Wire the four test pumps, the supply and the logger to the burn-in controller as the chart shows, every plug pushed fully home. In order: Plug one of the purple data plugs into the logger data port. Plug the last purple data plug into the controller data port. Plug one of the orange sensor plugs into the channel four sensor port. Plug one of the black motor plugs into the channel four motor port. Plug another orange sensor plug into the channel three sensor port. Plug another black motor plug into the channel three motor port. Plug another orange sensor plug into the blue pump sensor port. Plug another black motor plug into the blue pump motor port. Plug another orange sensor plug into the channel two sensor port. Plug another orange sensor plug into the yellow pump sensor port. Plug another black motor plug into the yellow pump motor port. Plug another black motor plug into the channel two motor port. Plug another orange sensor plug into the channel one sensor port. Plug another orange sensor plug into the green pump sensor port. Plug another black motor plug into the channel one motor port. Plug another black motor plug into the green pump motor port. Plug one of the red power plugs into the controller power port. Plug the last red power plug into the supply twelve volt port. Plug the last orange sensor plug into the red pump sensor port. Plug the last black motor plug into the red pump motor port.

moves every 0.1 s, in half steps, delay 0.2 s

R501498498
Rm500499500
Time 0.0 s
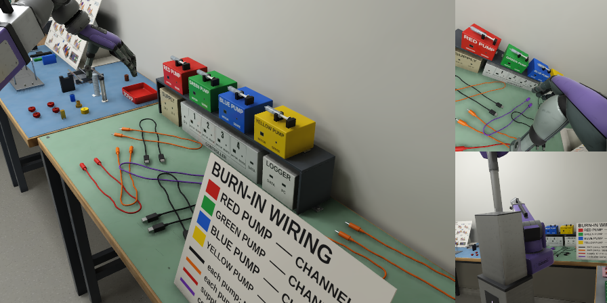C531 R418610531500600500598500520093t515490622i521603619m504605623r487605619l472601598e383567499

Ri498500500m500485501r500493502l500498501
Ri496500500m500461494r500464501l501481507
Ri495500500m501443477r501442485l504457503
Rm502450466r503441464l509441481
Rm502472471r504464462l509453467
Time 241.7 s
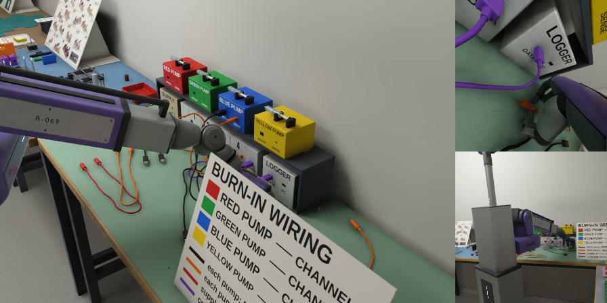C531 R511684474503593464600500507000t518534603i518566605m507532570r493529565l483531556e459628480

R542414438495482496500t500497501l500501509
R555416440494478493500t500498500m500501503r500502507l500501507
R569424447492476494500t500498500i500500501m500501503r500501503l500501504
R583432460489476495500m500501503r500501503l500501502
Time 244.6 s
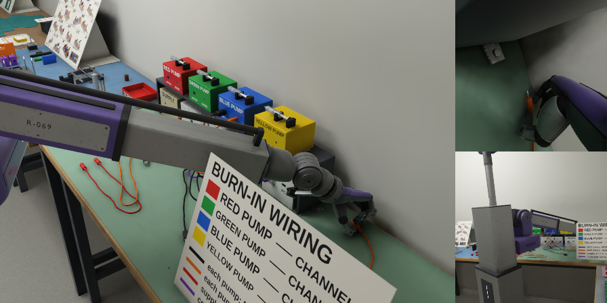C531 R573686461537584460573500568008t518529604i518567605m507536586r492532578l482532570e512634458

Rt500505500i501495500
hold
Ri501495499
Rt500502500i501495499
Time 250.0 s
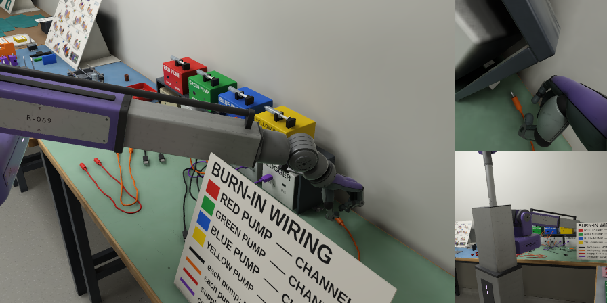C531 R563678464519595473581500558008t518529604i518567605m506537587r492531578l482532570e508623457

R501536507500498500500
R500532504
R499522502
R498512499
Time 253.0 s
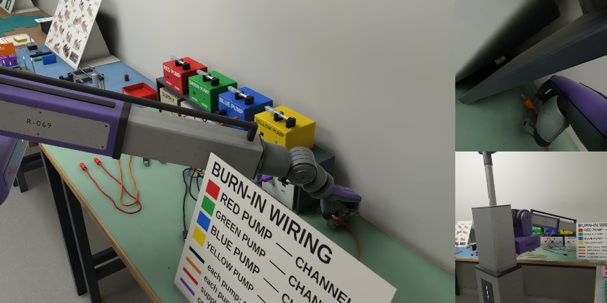C531 R563687467520595474580500560000t518538603i519559602m507532574r492528567l484530558e509631458

R476482486500506500500t502511494r500500497
R460486481500510500500t502508495i501495498m500501498
R448492475500514500500t501505497i500498500
R444494474500514500500
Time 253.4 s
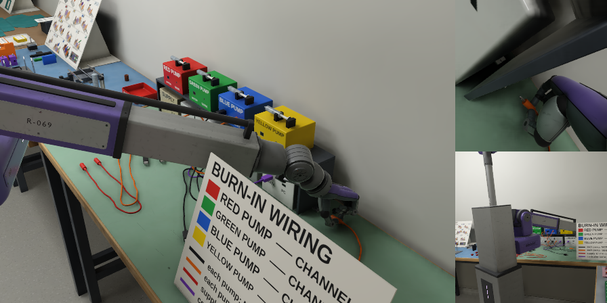C531 R561685465519595474581500558000t517538604i519558603m507532571r492528564l483531556e507629457

R443496475500516500500t501505497
R442498477500516500500t502505497r499501499
R441498481500516500500
R440498487502518501500
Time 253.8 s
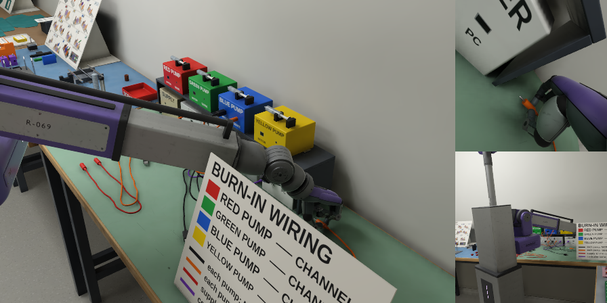C531 R550684460516595472587499549000t517538604i519559604m507533570r492528564l483531556e496628456

R439500498502520501500
R441500508502520501500
R442502515504520502500
R447504519504520502500t501506497i501495498
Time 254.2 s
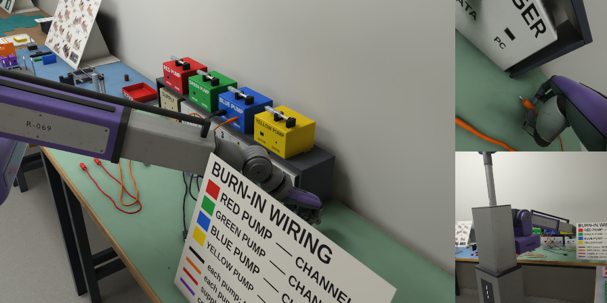C531 R538685459513595471592499538000t518537603i519559604m507533570r492529564l483531556e485628456

R459508521501514503500t501507496i501494497
R474512517501508503500t501506497i501495498r500500499
R486510511t500502499i500499499
Rt500499500i500501500r499500500
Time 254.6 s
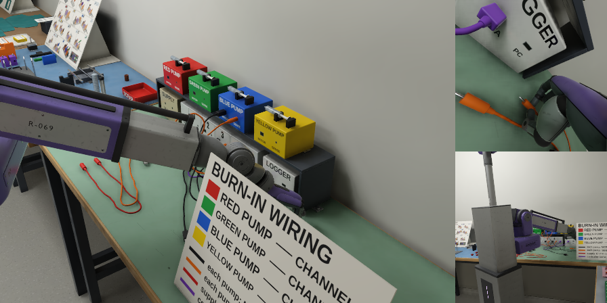C531 R528686462509596472596499527000t517537604i519559604m507533570r492529564l483531556e475628461

Rr499500500
Rt501499500i500501501r500500499
Rt501498500i500502501r500500499
Rt501496501i499504501
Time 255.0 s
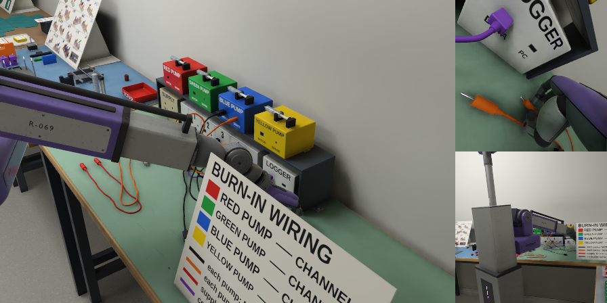C531 R527687463508596472596500526000t517536604i519560604m507533570r492529565l483531556e474629463

Rt500494501i499506501m500500504r500500503l500499504
Rt500496500i499507502m500501505r500501507l499500505
R501500498i499506502m500502511r500501505l500500509
Rt500499500i499505502m500501506r500501503l500500505
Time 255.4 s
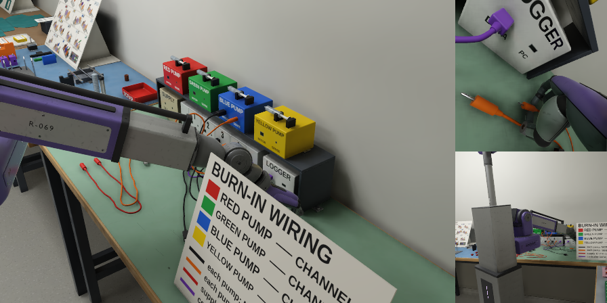C531 R527687463508596472596500526001t518532604i518563604m507533572r492529567l483531558e474629463

Rm500501504r499502507l500501505
Rm500501503l500502504
Rr500501503l500502504
Ri499503502m500501503r500500502l500501504
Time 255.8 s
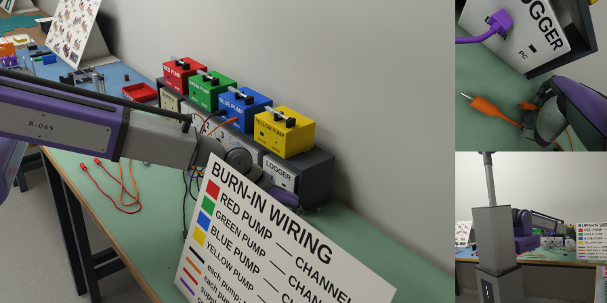C531 R527687463508596472596500526004t518530604i518566604m507534580r491531575l482531566e474629463

Rm500501503r500500501
R496490498502500501500m500501503
R492472498506500501500m499501503
R484460501512502503500i500500501m499501503l500500501
R473462505522504506500i500498499
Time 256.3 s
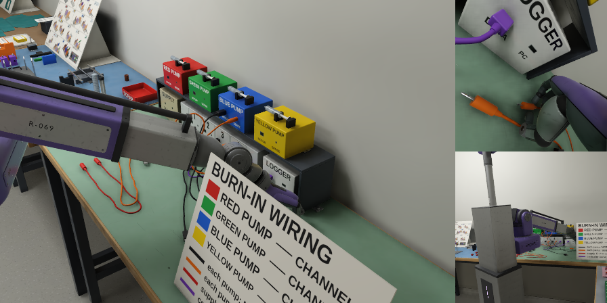C531 R527686463508596473596500526006t518530604i518567606m507535584r491531578l482532570e474629463

R466466511530506507500
R461470517534506507500
R464474520536506508500
R471480519535506510500
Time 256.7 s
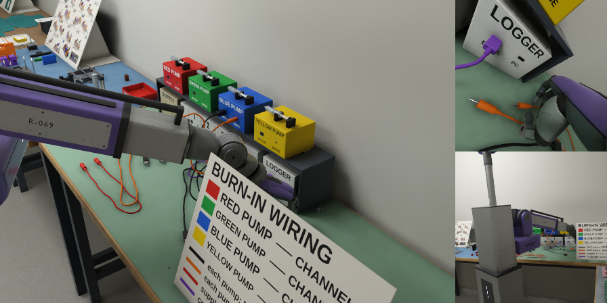C531 R522679465504599485597500524006t518530604i518567606m506536586r491531579l482532570e470622459

R475488515533506509500
R478494509532506506500
R478500509527504504500
R476502518519502502500
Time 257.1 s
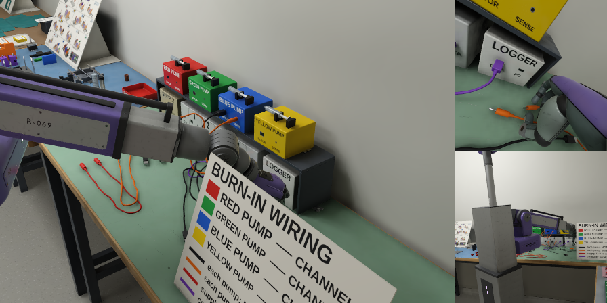C531 R516675470498600508598500520006t518530604i518567605m506536587r491531579l482532570e466619454

R479502517
R487502509
hold
hold
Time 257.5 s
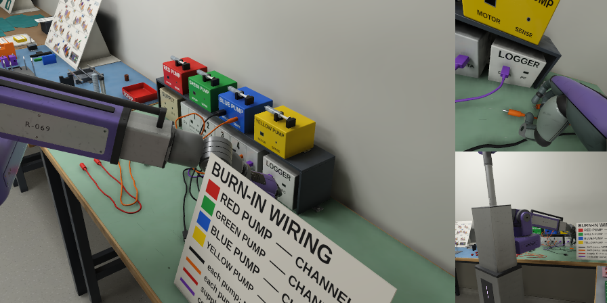C531 R512676473496598522598500518006t518530604i518567605m506536587r491531579l482532570e463620452

hold
R499516506506498501500t500499500
R500532513512494503500
R501546516514494502500
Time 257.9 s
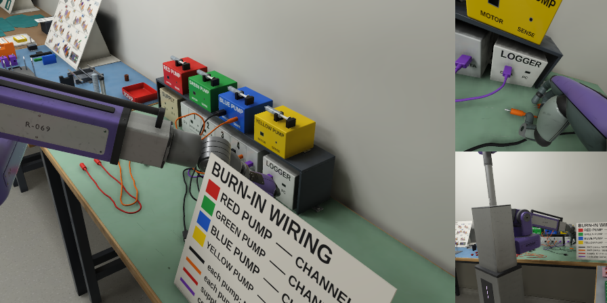C531 R511676474496597522598500518006t518530604i518567605m506536587r491531579l482532570e462620452

R501548512516494503500
R499542506514498502500
R499530502512500503500
R498516499
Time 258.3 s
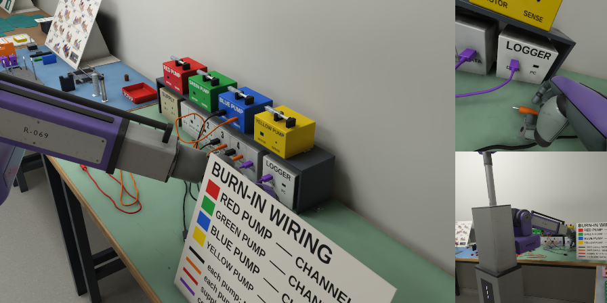C531 R511685477493595532598500522007t518529604i518567605m506536587r491531579l482532570e465628451

hold
Rt499503500i500497500
R498508499t500505500
hold
Ri500496501
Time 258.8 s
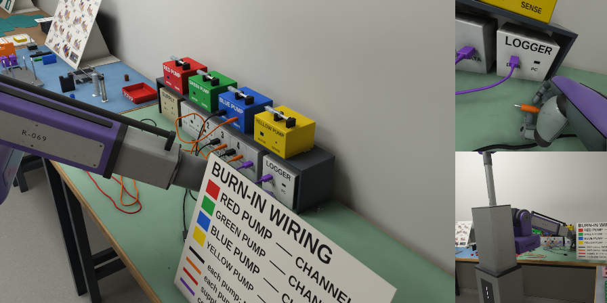C531 R511687477493593535598500521007t518529604i518566604m506536587r491531579l482532570e466632449

hold
Ri500496501
Rt499502501i500496500
Ri500496500
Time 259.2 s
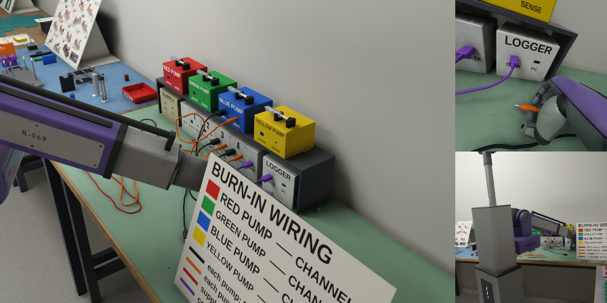C531 R511687477493593535598500521001t518534603i518563604m506536587r491531579l482532570e466632449

Rt499503501i501496500
Rt499500500i500499500r500500499
Rt500503498i501496498m500499497r500499496l501500498
Rt500506497i501493496m501498496l501499496
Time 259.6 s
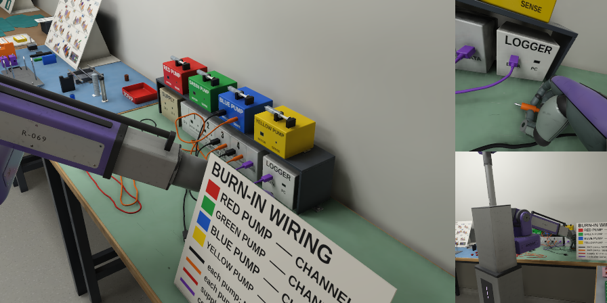C531 R511687477492593535598500521000t519535603i519559604m506536587r491531579l482532570e466632449

Rt500507497m501498496r500499496l502499496
Rt499508497i501492496m500498496r500499496l502499496
Rm500498496r500499496l501499496
Rm500499496r500499496l501499496
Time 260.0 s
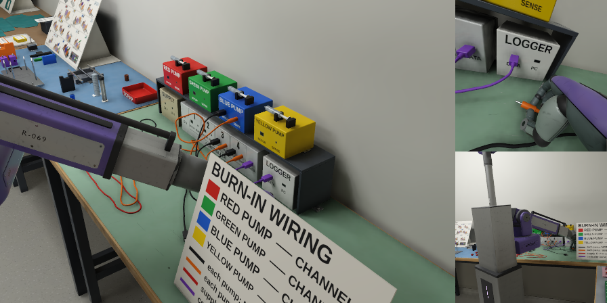C531 R511688477492593535598500521000t519536602i519558603m507535583r491530575l483531566e466632449

Rm500499496r500499496l501499496
Rm500499496r500499496l501500497
Rm500499496r500499496l500500498
R499502502m500499496r500499496l500500498
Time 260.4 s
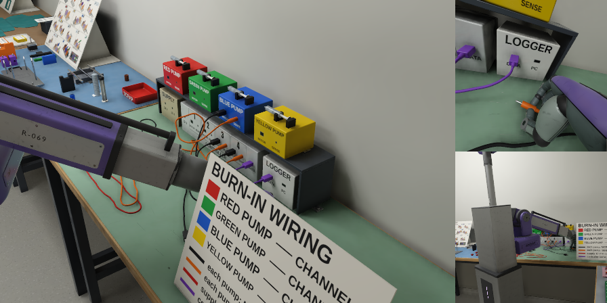C531 R511688477492593535598500521000t519537603i519558603m507533578r492529571l484530561e466632449

R493482506500504500500
R485458513500510500500m500500497r500500496l500501499
R475428524496520503500t500506496i501494497m500500497l500501499
R471408533493530506500t500503498i501496499
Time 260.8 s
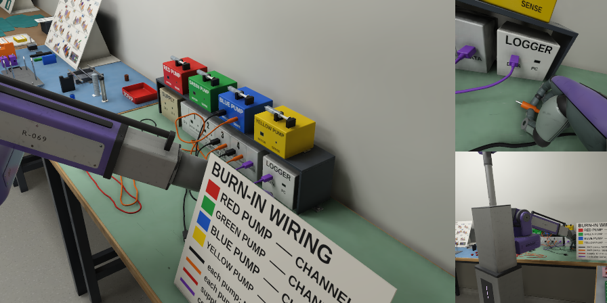C531 R511687478492593535598500521000t519537603i519558603m507532574r492528567l484530558e465631450

R472400544491536509500t500504497i501495498m500501498r500501497
R477400553490536511500t500505496i501494497
R477404562490538513500t500506496i501493496
R473410567490538511500t500507495i501492496
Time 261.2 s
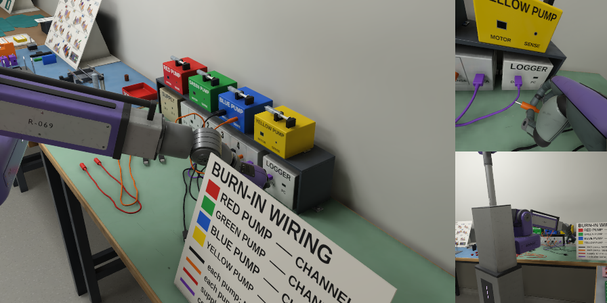C531 R506671484495594533600504503000t518537604i519558604m507532571r492528565l483531556e457616460

R462422575490538506500t500508495
R453432582491538505500
R446444587493538501500
R440454589495538497500
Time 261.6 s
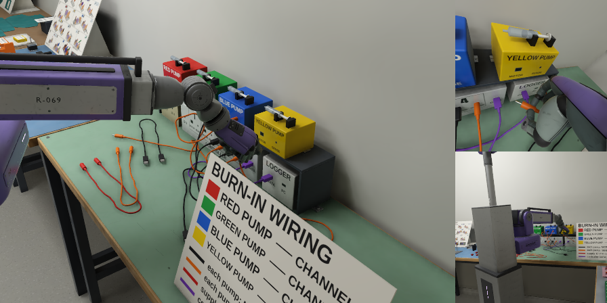C531 R500653497496596527597510477000t518537604i519558603m507533570r492529564l483531556e451599478

R434464593495536496500
R432476592497536492500
R430496591499534488500
R429516588501532485500
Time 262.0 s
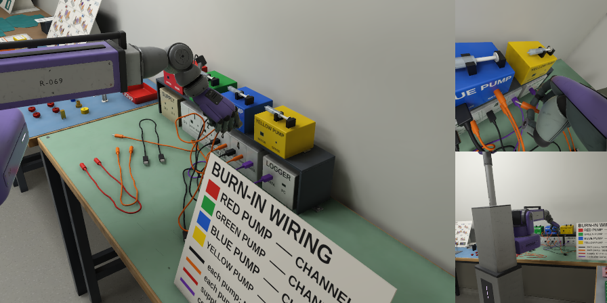C531 R489643515504597522588507452000t518537604i519558604m507533570r492529564l483531556e440592500

R430544578502530481500
R435568567505530480500t501509495i502491495
R445588551506528478500t500508496i501492496
R457598544504524478500t500505497i501495497
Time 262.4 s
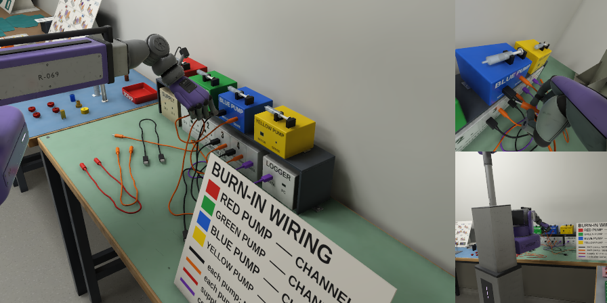C531 R476646532519596519575498434000t518537604i519558604m507533570r492529564l483531556e426596520

R472602540503522479500t500504498i501496498
R489594541501518483500t500505497i501495497m500500501l501500502
R507566537502512487500t500506497i501494497
R519536529501508494500t500507496i501493496l501500501
